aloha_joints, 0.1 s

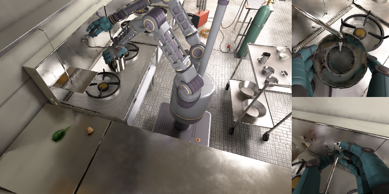R joints 0 34 -5 84 67 16 -5, 1031 -191 1168, 81 34 -47, 39 -92 0, 10, tips 0 -18 230, 37 11 232, 0 21 236, -37 9 232. L joints -35 40 -21 102 47 17 19, 794 -143 986, 42 -44 -79, -72 -70 0, 174, tips 0 103 233, 37 -97 235, 0 -99 235, -37 -99 235. Torso joints 16. Camera 84 1042 1995, 20 -60 -78, -95 -30 -2
[-0.609, 0.702, -0.374, 1.781, 0.812, 0.302, 0.328, 0.86, 0.000, 0.103, 0.233, 0.037, -0.097, 0.235, 0.000, -0.099, 0.235, -0.037, -0.099, 0.235, 0.002, 0.595, -0.091, 1.464, 1.174, 0.277, -0.094, 0.05, 0.000, -0.018, 0.230, 0.037, 0.011, 0.232, 0.000, 0.021, 0.236, -0.037, 0.009, 0.232, 0.016]

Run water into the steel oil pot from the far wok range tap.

[-0.611, 0.699, -0.377, 1.782, 0.811, 0.304, 0.329, 0.79, 0.000, 0.075, 0.237, 0.037, -0.080, 0.238, 0.000, -0.082, 0.237, -0.037, -0.079, 0.237, -0.001, 0.596, -0.090, 1.464, 1.178, 0.266, -0.093, 0.00, 0.000, -0.013, 0.229, 0.037, 0.010, 0.232, 0.000, 0.006, 0.229, -0.037, 0.009, 0.232, 0.016]
